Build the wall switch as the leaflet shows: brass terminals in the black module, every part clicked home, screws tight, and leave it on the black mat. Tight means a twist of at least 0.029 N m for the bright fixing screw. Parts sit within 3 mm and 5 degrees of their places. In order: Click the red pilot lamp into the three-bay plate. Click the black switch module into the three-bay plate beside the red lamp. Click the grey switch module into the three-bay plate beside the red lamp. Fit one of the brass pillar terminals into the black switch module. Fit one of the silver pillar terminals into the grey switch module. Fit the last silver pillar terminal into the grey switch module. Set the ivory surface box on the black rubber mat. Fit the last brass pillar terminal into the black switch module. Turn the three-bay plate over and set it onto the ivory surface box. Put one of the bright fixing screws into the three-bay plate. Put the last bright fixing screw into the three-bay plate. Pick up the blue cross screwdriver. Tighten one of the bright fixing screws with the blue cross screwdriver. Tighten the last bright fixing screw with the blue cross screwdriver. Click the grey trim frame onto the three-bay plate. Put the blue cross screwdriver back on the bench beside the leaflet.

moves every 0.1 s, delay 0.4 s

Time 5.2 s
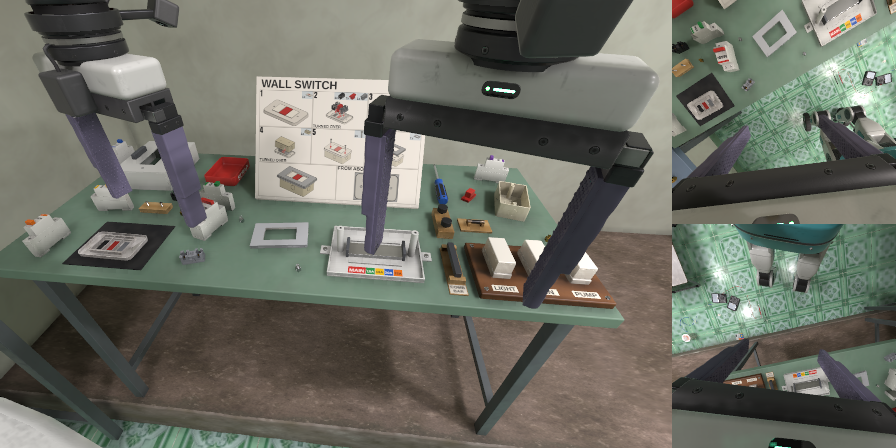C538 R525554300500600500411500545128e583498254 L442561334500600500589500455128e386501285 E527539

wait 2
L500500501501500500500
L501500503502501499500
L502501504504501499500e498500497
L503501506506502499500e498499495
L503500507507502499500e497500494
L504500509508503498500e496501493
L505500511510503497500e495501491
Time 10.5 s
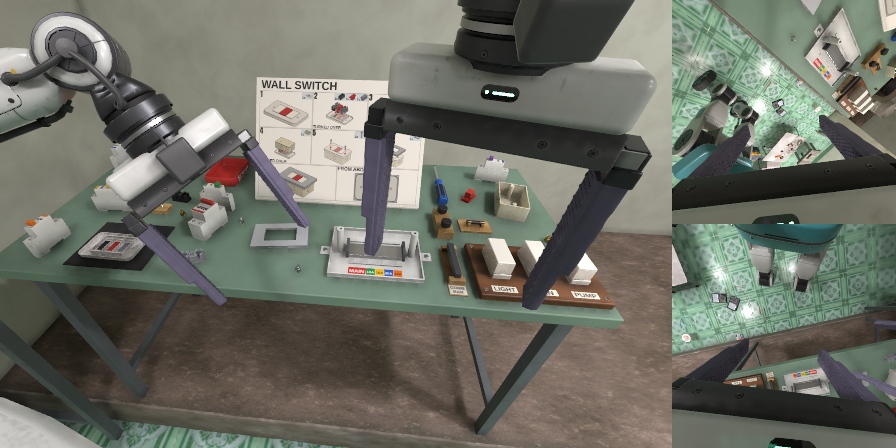C538 R525554300500600500411500545128e583498254 L474575324545588487573472563128e381536297 E527539

L480501515505499515500e509490509
L483499513504499512500
L485499511503499510500
L488499508502499508500
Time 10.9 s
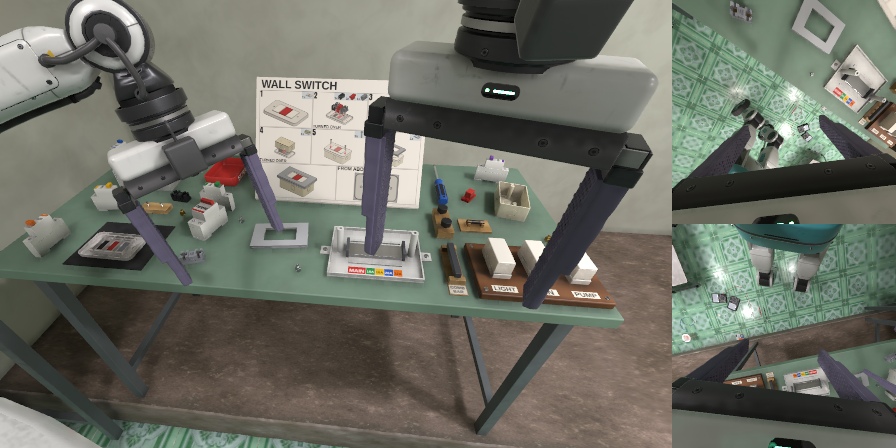C538 R525554300500600500411500545128e583497254 L461578333516599495580490560128e386533302 E527539

L492498505502499506500
L496499503
hold
L500500501500500501500
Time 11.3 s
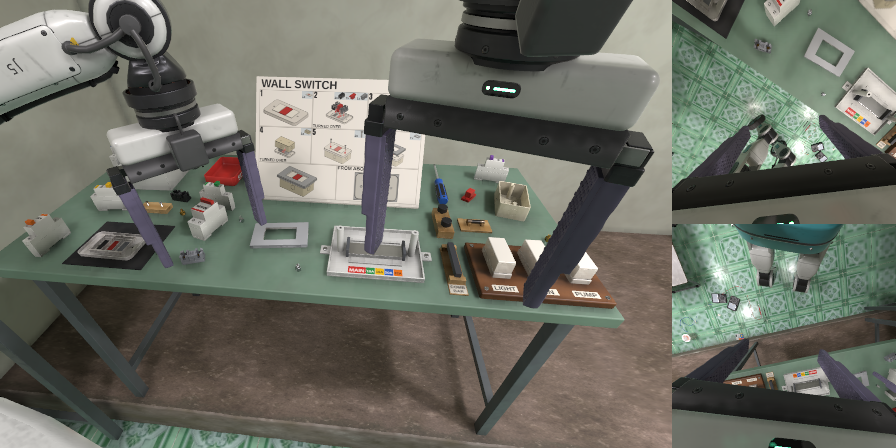C538 R525554300500600500411500545128e583497254 L455577337503600499580498560128e389531305 E527539

hold
L500500500
hold
B502500504
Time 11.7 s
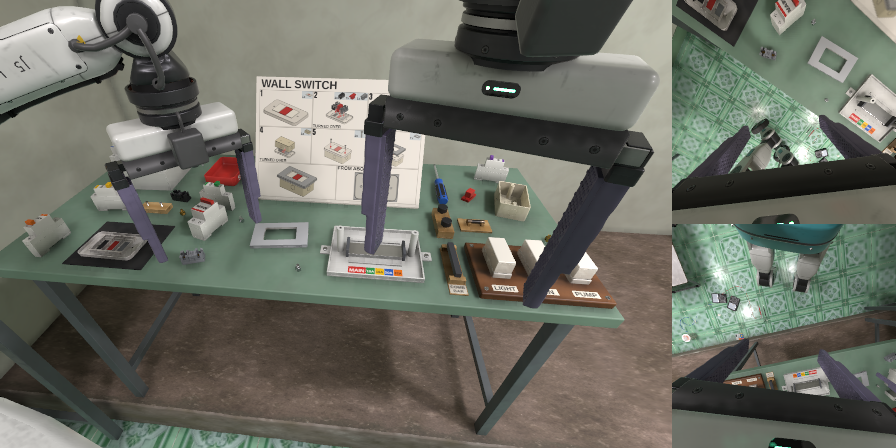C538 R525554300500600500411500545128e583497254 L454577338500600500579500561128e390530306 E527539

B506500514
B511500526
B517501537
R499500501 L499500500 B521501546
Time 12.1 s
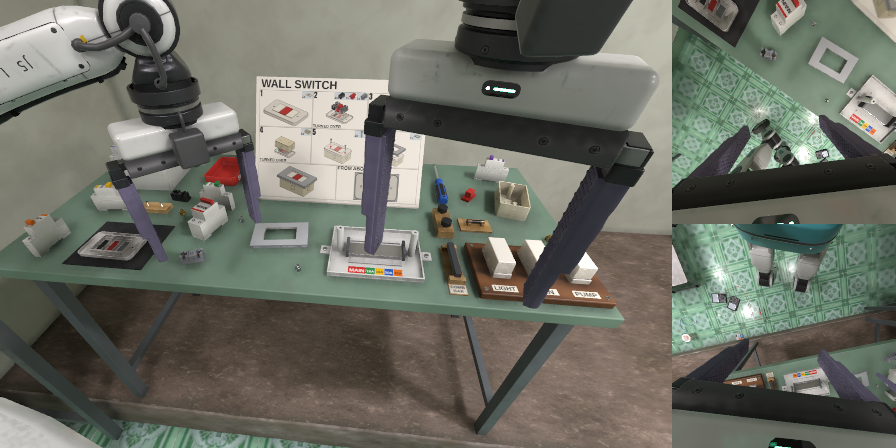C538 R525554300500600500411500545128e583497254 L454577338500600500579500561128e390530306 E527539

B525501555
B528501563
B531502569
L499501500 B533502573
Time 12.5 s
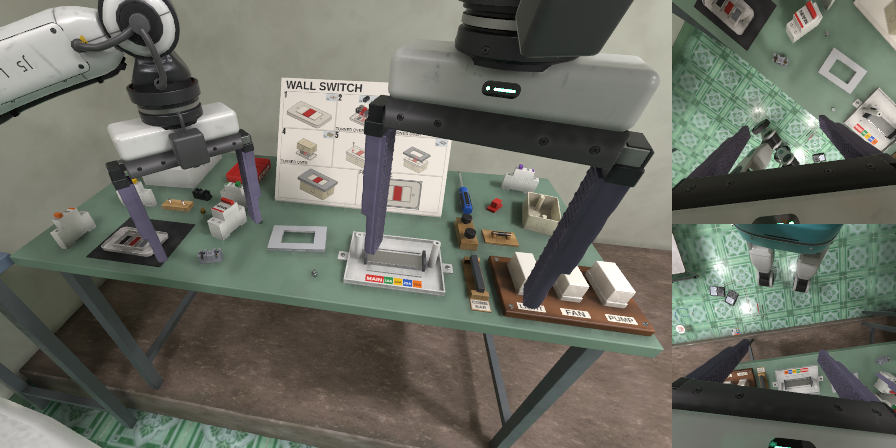C538 R525554300500600500411500545128e583497251 L454577338500600500579500561128e391530307 E527539

B534503576
R499500500 B535503578
B534503577
B533502574
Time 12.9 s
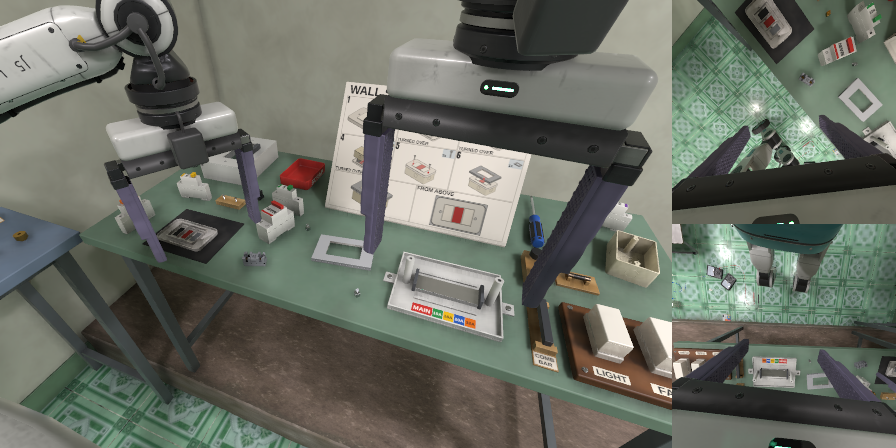C538 R524554300500600500411500545128e583497254 L454577338500600500579500561128e389531306 E527539

B531502569
B529501564
B525501557
B521501548
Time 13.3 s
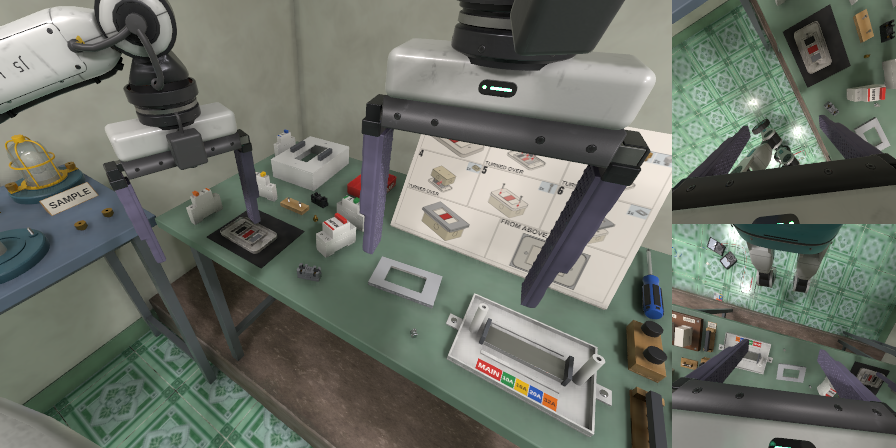C538 R524554300500600500411500545128e583497254 L454577338500600500579500561128e389531305 E527539

R500500499 L500499500 B517501538
R501500499 L501500500 B512501527
B507500516
L501500500
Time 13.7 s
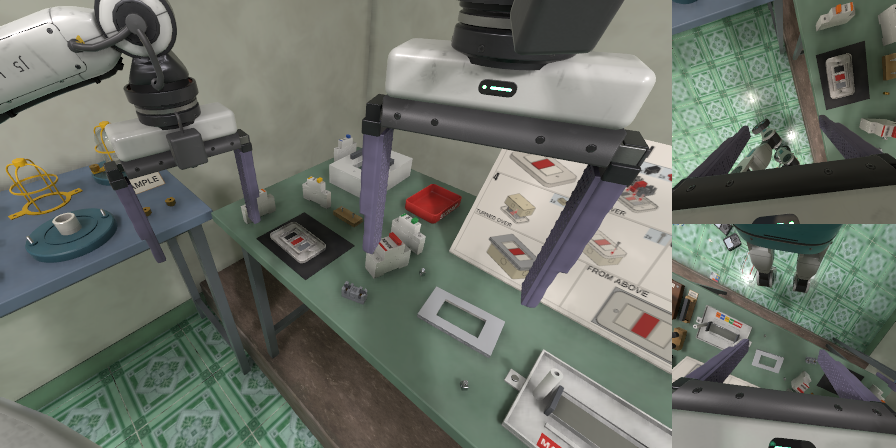C538 R524554300500600500411500545128e583497254 L454577338500600500579500561128e389531305 E527539

L501499500
hold
hold
hold
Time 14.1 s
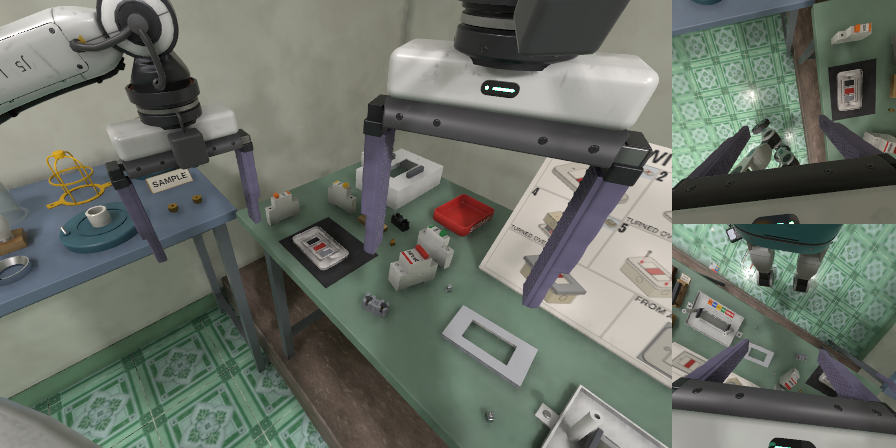C538 R525554300500600500411500545128e583497254 L454577338500600500579500561128e390530306 E527539

E489502
E465506
E431512
E399517
E375521
